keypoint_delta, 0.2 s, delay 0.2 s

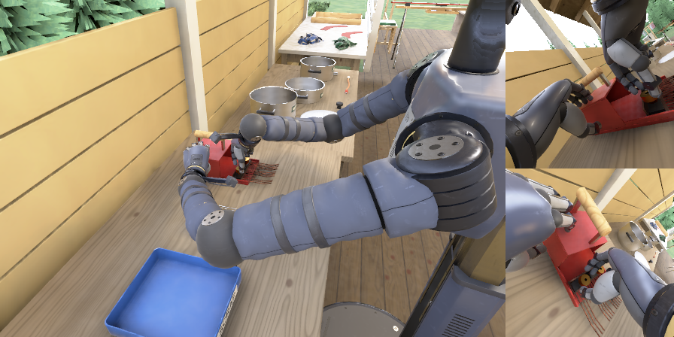R -45 579 847, 0 100 2, -28 -2 96, 33, tips 15 23 124, 24 71 125, 6 71 125, -10 40 66, -21 39 60. L -155 561 840, -5 69 72, 3 72 -69, 48, tips 15 -15 124, 21 -78 126, 5 -79 125, -12 -79 122, -28 -81 109. Base. Camera 628, 0 57 82, 100 0 0

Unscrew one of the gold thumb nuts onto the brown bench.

R499507500498499510501500491t500505500i500496500m500496500r500500500l500500500 L500512502500495502501519484t500501500i500502500m501521495r500499500l500500500 B500500500
